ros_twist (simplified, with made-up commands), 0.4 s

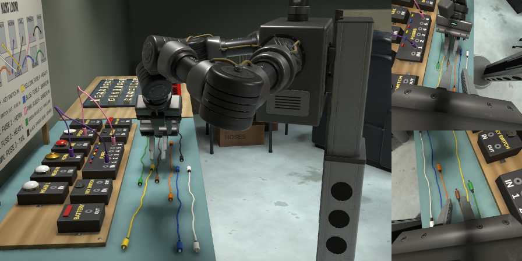R 404 258 64, -19 61 -77, 95 30 0, 23. L 348 345 181, 18 -62 -77, -96 -27 -1, 23. Base. Camera -104 1410 536, 31 -90 -30, -95 -32 -1

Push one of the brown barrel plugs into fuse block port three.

right_twist: {linear: {x: -0.001, y: 0.002, z: -0.005}, angular: {x: 0.00, y: 0.01, z: 0.01}}
right_gripper: {position: 0.023}
left_twist: {linear: {x: 0.001, y: 0.001, z: -0.001}, angular: {x: 0.00, y: 0.00, z: 0.00}}
left_gripper: {position: 0.023}
cmd_vel: {linear: {x: 0.000, y: 0.000}, angular: {z: 0.000}}
